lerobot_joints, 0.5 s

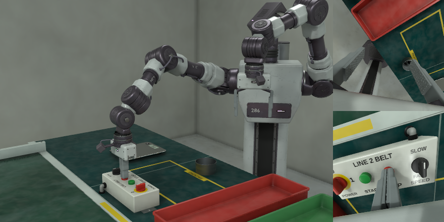R joints -60 145 5 67 -30 44 -7, 560 -509 810, 0 0 -100, -71 -71 0, 0. L joints 152 -10 -132 93 -27 58 -156, 440 -70 1037, 0 0 -100, 0 -100 0, 104. Torso joints 587. Camera 1876 -83 1385, -95 -20 -23, -20 98 -2
{"right_j1.pos": -59.7, "right_j2.pos": 144.8, "right_j3.pos": 4.7, "right_j4.pos": 67.4, "right_j5.pos": -30.2, "right_j6.pos": 44.3, "right_j7.pos": -6.6, "right_grip.pos": 0, "left_j1.pos": 152.3, "left_j2.pos": -10.1, "left_j3.pos": -132.1, "left_j4.pos": 92.8, "left_j5.pos": -27.3, "left_j6.pos": 58.2, "left_j7.pos": -156.5, "left_grip.pos": 100, "t1.pos": 587.3}

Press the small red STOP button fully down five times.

{"right_j1.pos": -57.4, "right_j2.pos": 145.2, "right_j3.pos": 3.8, "right_j4.pos": 68.1, "right_j5.pos": -31.1, "right_j6.pos": 45.5, "right_j7.pos": -7.0, "right_grip.pos": 0, "left_j1.pos": 152.3, "left_j2.pos": -10.1, "left_j3.pos": -132.0, "left_j4.pos": 92.8, "left_j5.pos": -27.3, "left_j6.pos": 58.2, "left_j7.pos": -156.5, "left_grip.pos": 100, "t1.pos": 587.1}
